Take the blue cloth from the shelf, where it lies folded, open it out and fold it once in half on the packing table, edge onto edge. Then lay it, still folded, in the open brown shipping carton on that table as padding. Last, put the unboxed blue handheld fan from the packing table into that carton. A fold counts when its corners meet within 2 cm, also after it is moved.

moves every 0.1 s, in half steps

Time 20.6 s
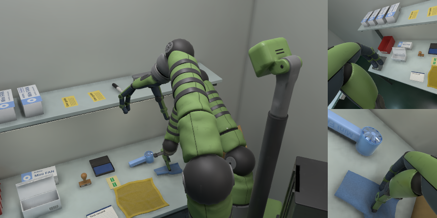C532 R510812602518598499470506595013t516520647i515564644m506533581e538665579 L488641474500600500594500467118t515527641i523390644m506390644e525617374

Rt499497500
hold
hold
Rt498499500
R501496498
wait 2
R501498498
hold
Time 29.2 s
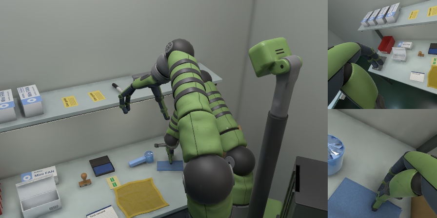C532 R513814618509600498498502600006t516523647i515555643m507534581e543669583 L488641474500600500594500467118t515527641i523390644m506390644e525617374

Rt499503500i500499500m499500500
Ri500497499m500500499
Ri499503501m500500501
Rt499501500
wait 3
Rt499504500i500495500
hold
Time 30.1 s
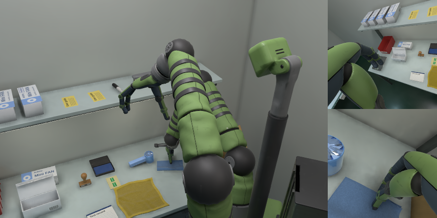C532 R513814618509600498498502600004t516526647i515556644m506534581e543669583 L488641474500600500594500467118t515527641i523390644m506390644e525617374

Ri500494500
Rt499504499i500494499
Ri500494499
Rt499504499i500494500
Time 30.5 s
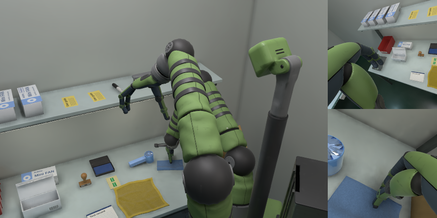C532 R513814618509600498498502600000t516529646i515548644m506534581e543669583 L488641474500600500594500467118t515527641i523390644m506390644e525617374

Rt499505499
Rt499505499i500495500
Rt498505499i500495499
Rt498505499i500495499
hold
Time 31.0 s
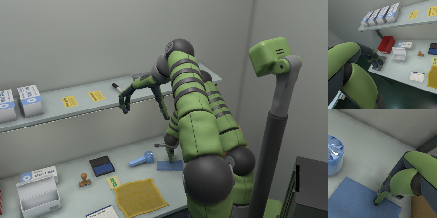C532 R513814618509600498498502600000t516534646i514545645m506534581e543669583 L488641474500600500594500467118t515527641i523390644m506390644e525617374

Rt499505499
hold
Rt499505499
hold
Rt499501500
Rt499504500i502492497m500499499
Rt499508499i502489495m500499496
Rt499512499i502486494
Rm501500496
Rm501500496
hold
Rm500500496
Rm500500496
hold
Rm500500496
hold
Rm500500496
hold
Rm500500496
hold
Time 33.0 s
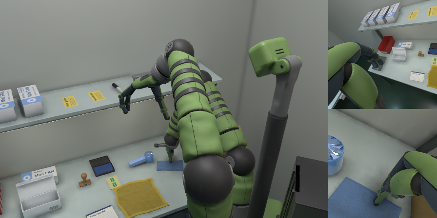C532 R513814618509600498498502600000t516533646i515543645m506535577e543669583 L488641474500600500594500467118t515527641i523390644m506390644e525617374

R501488496
R502476491m500500496
R502464484
R502462477
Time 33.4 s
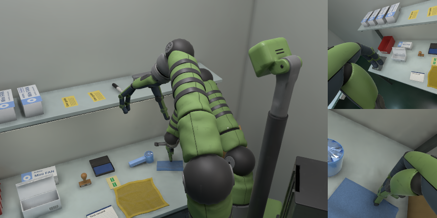C532 R513810616509600498498502600000t516533646i515543645m506535576e544666582 L488641474500600500594500467118t515527641i523390644m506390644e525617374

R502464471m501500496
R500470473
R501480478
R501488488t499508500i501495496m500500496
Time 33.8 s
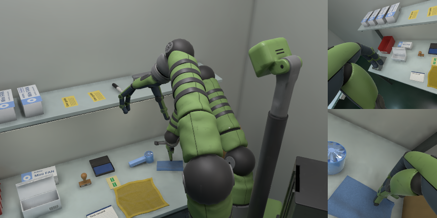C532 R513806613509600498498502600000t516533646i515543645m507535575e545661579 L488641474500600500594500467118t515527641i523390644m506390644e525617374

Rt499504500i501498498
Rt499503500i501499498m500499497
Rt499504499i501497498m500499498
Rt499503499m500499499
R502502501i500497498
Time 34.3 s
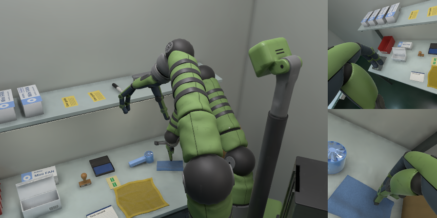C532 R513806612509600498498502600000t516535646i515546645m506535575e545661579 L488641474500600500594500467118t515527641i523390644m506390644e525617374

R502516511t499495500i500504499m500499502
R502528521497502500500t499486501i500514500m500500504
R502534527t499482500i500518500
R501530526m500500504
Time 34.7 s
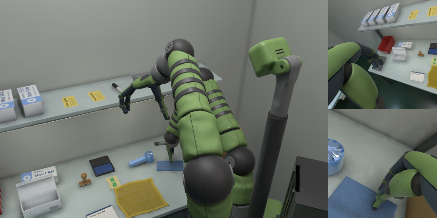C532 R513810616509600497499503600009t517523647i515561644m506534579e544665581 L488641474500600500594500467118t515527641i523390644m506390644e525617374

R501518516m500500504
hold
R502500501
Ri500499500
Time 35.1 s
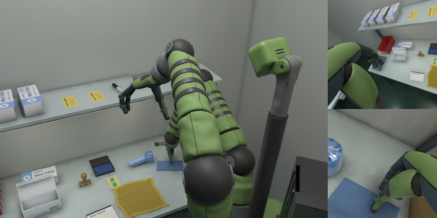C532 R513812617509600497499503600014t517520647i515565644m506533581e544667583 L488641474500600500594500467118t515527641i523390644m506390644e525617374

Rm499501501
hold
R501500498t499497499
R501504498
R501508498
